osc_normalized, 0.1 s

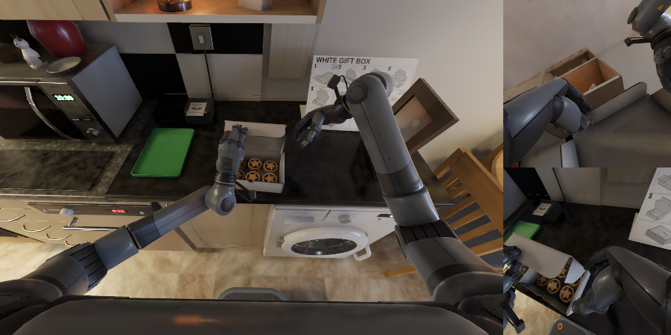R 558 -147 181, -41 56 -72, 89 8 -44, 66, tips 17 6 124, 27 87 125, 6 88 125, -13 40 67. L 561 35 202, 97 -23 4, 4 -1 -100, 0, tips 17 -39 123, 24 -52 125, 6 -53 123, -14 -43 56. Base. Head 1 52. Camera 124 2 590, 61 1 -79, 1 -100 0

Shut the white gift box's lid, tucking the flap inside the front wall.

[0.041, 0.009, 0.017, 0.017, 0.081, -0.085, -0.37, 0.000, 0.000, 0.000, 0.000, 0.000, 0.000, 0.000, 0.000, 0.000, 0.000, 0.000, 0.000, 0.000, 0.000, 0.000, 0.000, 0.000, 0.000, 1.00, 0.000, 0.000, 0.000, 0.000, 0.000, 0.000, 0.000, 0.000, 0.000, 0.000, 0.000, 0.000, 0.000, 0.000, 0.000, 0.000, 0.000]
